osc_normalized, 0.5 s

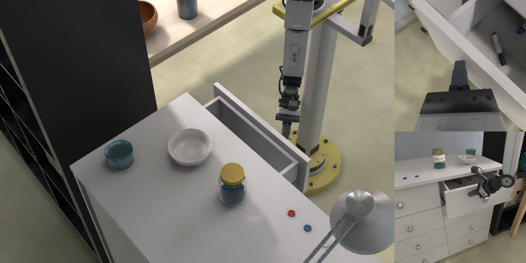R 455 272 114, 62 50 -61, 73 -65 20, 0. Camera 1283 994 1496, -36 -52 -78, -78 63 -6

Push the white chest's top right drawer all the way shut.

[0.504, 0.008, -0.005, 0.047, -0.066, -0.197, 1.00]
